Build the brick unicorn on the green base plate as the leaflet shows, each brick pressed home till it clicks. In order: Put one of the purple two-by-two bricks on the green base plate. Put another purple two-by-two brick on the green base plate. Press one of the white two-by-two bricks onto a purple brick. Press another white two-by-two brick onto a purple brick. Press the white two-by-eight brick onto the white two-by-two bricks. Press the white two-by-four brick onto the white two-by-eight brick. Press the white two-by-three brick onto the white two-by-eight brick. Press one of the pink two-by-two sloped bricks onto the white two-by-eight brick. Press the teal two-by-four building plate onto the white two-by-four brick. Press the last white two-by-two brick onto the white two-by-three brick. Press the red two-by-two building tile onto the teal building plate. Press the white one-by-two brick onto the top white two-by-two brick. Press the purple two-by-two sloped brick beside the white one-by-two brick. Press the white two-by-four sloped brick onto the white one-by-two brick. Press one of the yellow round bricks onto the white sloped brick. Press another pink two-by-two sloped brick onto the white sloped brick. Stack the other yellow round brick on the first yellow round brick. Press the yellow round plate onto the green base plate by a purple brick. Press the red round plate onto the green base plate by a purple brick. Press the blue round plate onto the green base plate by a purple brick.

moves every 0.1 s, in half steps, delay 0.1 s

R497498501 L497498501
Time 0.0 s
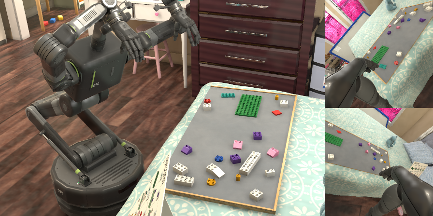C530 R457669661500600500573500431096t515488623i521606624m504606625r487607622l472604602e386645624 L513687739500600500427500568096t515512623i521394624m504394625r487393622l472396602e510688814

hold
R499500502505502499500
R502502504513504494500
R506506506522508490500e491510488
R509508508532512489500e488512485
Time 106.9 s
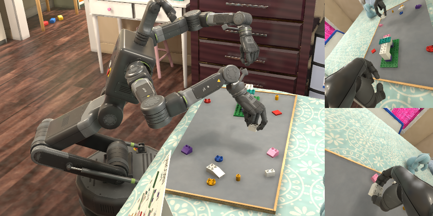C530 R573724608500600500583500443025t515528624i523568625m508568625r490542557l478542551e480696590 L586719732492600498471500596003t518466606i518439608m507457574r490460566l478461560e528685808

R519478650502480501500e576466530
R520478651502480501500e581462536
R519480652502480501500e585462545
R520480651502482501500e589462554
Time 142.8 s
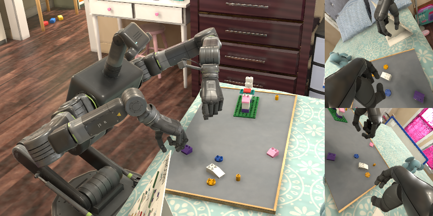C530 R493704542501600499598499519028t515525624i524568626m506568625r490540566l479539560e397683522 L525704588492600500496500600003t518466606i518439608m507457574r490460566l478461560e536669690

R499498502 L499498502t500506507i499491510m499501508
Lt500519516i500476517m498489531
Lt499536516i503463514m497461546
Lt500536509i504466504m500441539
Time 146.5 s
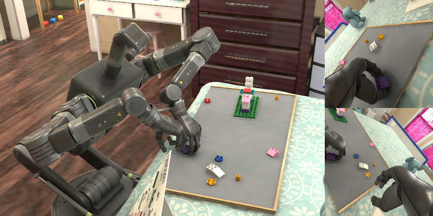C530 R493704543501600498598499519028t515525624i524568626m506568625r490540566l479539560e398683521 L509745600500600500434500575028t515477624i524433626m506433626r490460566l479461560e533666680

L503470507t503467488i498516495m499514494r500500497
L519452523500498500500t503467488i497517495m499515494r500500497l501500497e494472544
L540442550500494500500m499515494r500500497
L561442577500490500500i498517494r500500497l501499498
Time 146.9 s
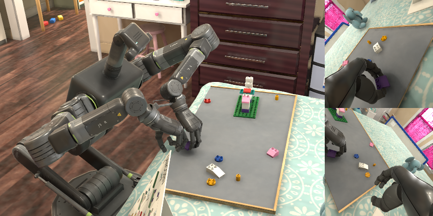C530 R493704542501600499598499519028t515525624i524568626m506568625r490540566l479539560e398683521 L511740602500600500433500575026t515474624i523434626m506434625r490460562l479461556e533664683

L576446598500484500500r500500497l500500498
L587452607500482500500e505532646
L591454612500478500500r500499497l500500498e497544643
L591458612500478500500e493562639
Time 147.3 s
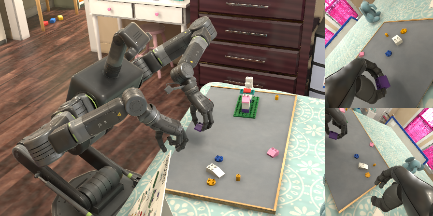C530 R493704543501600499598499519028t515525624i524568626m506568625r490540566l479539560e398683522 L525730620500600500426500568026t514475624i524435625m506434625r491460559l479461554e533663707

L588460613501476498500e481558622
L590464614503474499500t505467488r499499499l500499499e478566609
L589464611503474499500e471558597
L591464612502474501500
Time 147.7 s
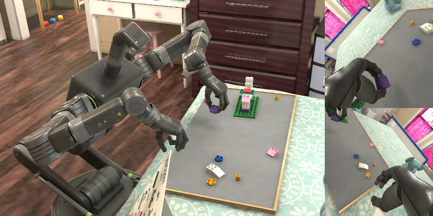C530 R493704543501600498598499519028t515525624i524568626m506568625r490540566l479539560e397683522 L542723642500600500416500555026t515475624i524435625m506434625r490459557l479460552e529675733

L591464612500474500500r500499499l500499499e467556573
L589466611501474498500
L591470612501474498500
L591470612501478498500
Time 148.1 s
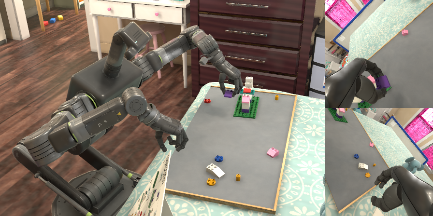C530 R493704543501600498598499519028t515525624i524568626m506568625r490540566l479539560e397683522 L559717663500600500408500540026t515475624i524434625m506434625r490458556l478459551e523686748

L590472614500480500500
L582482604501484498500
L571492590501486498500
L552506565
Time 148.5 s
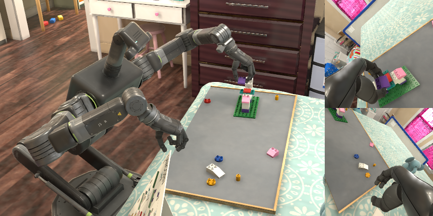C530 R493704543501600498598499519028t515525624i524568626m506568625r490540566l479539560e397683522 L576713684500600500404500528026t515475624i524434625m506434625r490458556l478459551e517692755

L531518538
L513520517
hold
L498502499
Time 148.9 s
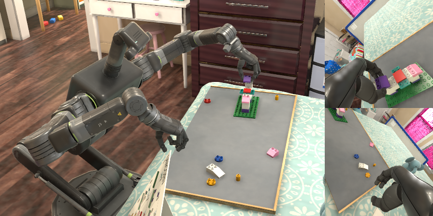C530 R493704543501600498598499519028t515525624i524568626m506568625r490540566l479539560e397683522 L582716691500600500404500526026t515475624i524434625m506434625r490458556l478459551e515695758

hold
hold
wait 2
L497496498
hold
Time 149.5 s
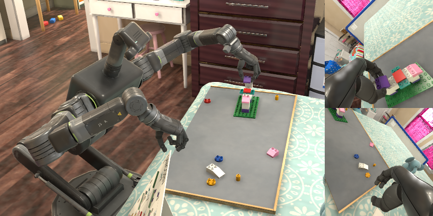C530 R493704543501600498598499519028t515525624i524568626m506568625r490540566l479539560e398683522 L582717691500600500404500526026t515475624i524434625m506434625r490458556l478459551e515695758

L497496498
Lt506467487i497517494r500499500l500499500
hold
hold
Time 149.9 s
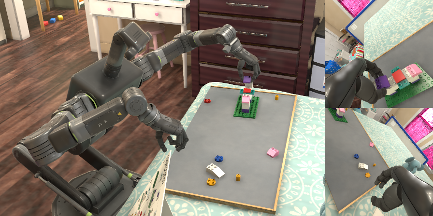C530 R493704543501600498598499519028t515525624i524568626m506568625r490540566l479539560e398683522 L581717690500600500404500526026t516475624i524434625m506434625r490457556l478458551e515695758

L503504502501498498500
L510510504502498497500
L508512502
L503508502
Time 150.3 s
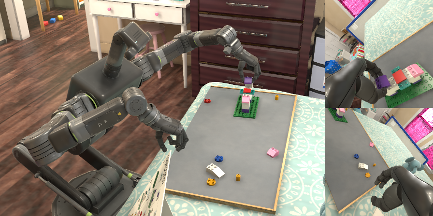C530 R493704543501600498598499519028t515525624i524568626m506568625r490540566l479539560e398683522 L583718691501600501403501525025t517474624i524434625m506434625r490457556l478458551e515695758

L502504501t503468488
L501502498
L502500501
L500498504
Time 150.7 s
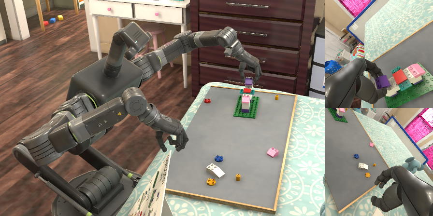C530 R493704543501600498598499519028t515525624i524568626m506568625r490540566l479539560e398683522 L583719691502600501403501525025t517474624i524434625m506434625r490457556l478458551e515695758

L497498505
L492500505t502467487
L491500499
L492498498
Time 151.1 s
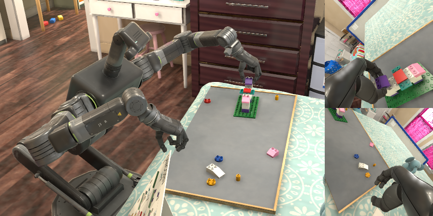C530 R493704543501600498598499519028t515525624i524568626m506568625r490540566l479539560e398683522 L583719691502600501403501526025t516474624i524434625m506434625r490457556l478458551e514695758

L497500493
L501500494
L503500499
L501502503
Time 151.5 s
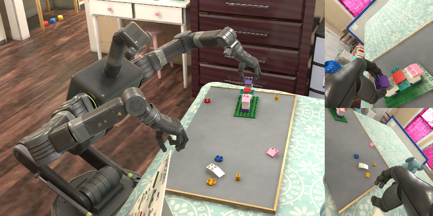C530 R493704543501600498598499519028t515525624i524568626m506568625r490540566l479539560e398683522 L583719690502600501403501525025t516474624i524434625m506434625r490457556l478458551e515695758

L500506504
L498512503
L498514503
L500518504
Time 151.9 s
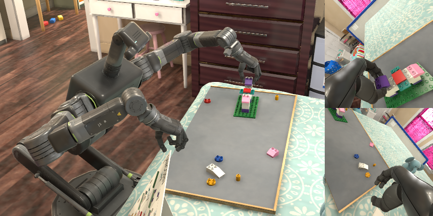C530 R493704543501600498598499519028t515525624i524568626m506568625r490540566l479539560e397683522 L583719690502600501403502526025t516474624i524434625m506434625r490457556l478458551e515695758

hold
L500516504
hold
hold
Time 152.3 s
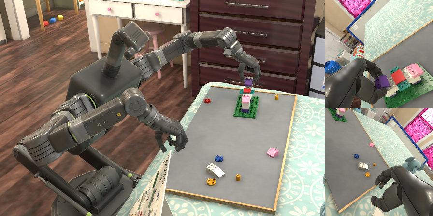C530 R493704543501600499598499519028t515525624i524568626m506568625r490540566l479539560e398683522 L583720690502600501403502526025t516474624i524434625m506434624r490457556l478458551e515695758

L500508504
L500502504
L500498504t502468488m499514495
L500496504
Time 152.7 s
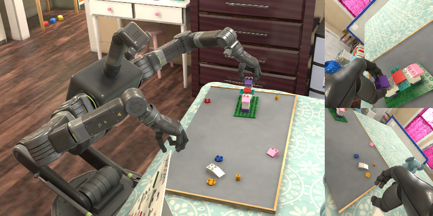C530 R493704543501600499598499519028t515525624i524568626m506568625r490540566l479539560e398683522 L583719690502600501403501525025t516474624i524434625m506434625r490457556l478458551e515695758

hold
hold
hold
hold
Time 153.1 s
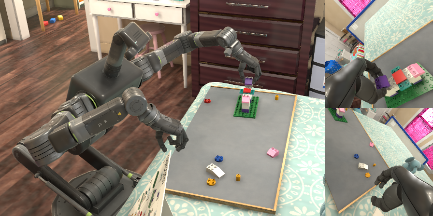C530 R493704543501600498598499519028t515525624i524568626m506568625r490540566l479539560e398683522 L583719691501600501403501525025t515474624i524434625m506434625r490457556l478458551e515695758

L498498503498504496500
L497498505496506495500
L499498502
L501500498
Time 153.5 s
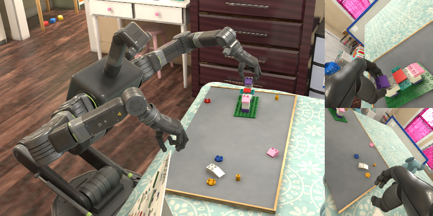C530 R493704543501600498598499519028t515525624i524568626m506568625r490540566l479539560e398683522 L583719691503600500404503528025t515474624i524434625m506433625r490457556l478458551e514696759

L503498499
L501498503
L497498505
L494500506
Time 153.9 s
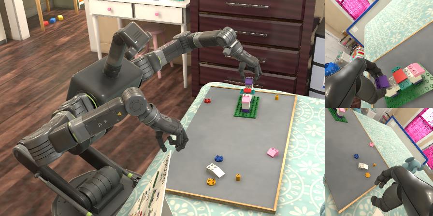C530 R493704543501600498598499519028t515525624i524568626m506568625r490540566l479539560e398683522 L583719691503600499404503528025t515474624i524434625m506433625r490457556l478458551e513696759

L491500504
L491500499
L493500496
L497500493
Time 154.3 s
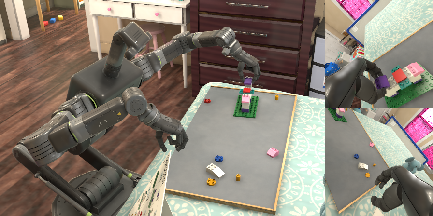C530 R493704543501600498598499519028t515525624i524568626m506568625r490540566l479539560e397683522 L582719692504600499404504528025t515474624i524434625m506433625r490457556l478458551e513697760

L500500493
L503500495
L503500499
L501504503
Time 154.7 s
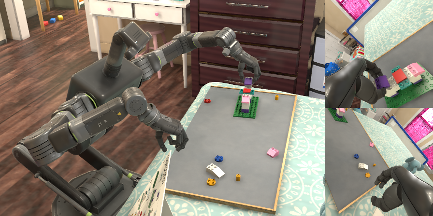C530 R493704543501600498598499519028t515525624i524568626m506568625r490540566l479539560e398683522 L583719691504600499404504528025t515474624i524434625m506433625r490457556l478458551e513696759

L498508503
L498514503
L499516502
L499516502
